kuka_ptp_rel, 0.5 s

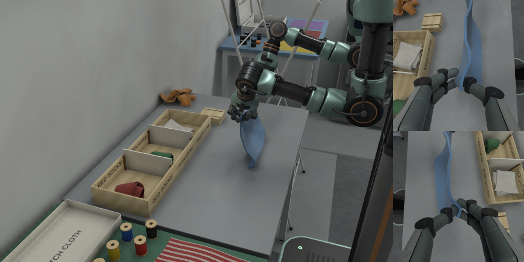R joints -9 -4 115 26 -93 3, 405 -105 206, 19 50 -84, 98 -5 19, 0, tips 0 -8 146, 12 4 148, -12 5 147. L joints -10 -2 113 28 -89 3, 404 111 189, 20 -50 -84, -98 -6 -19, 0, tips 0 6 144, 12 -8 146, -12 -8 146. Torso joints 940. Base. Camera 126 1246 800, 32 -81 -50, -93 -36 -1

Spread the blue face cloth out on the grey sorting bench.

R: PTP_REL {A1 7.71, A2 0.27, A3 -11.28, A4 -0.93, A5 0.63, A6 -0.31}
L: PTP_REL {A1 7.43, A2 -0.45, A3 -10.65, A4 -1.76, A5 0.13, A6 -0.90}
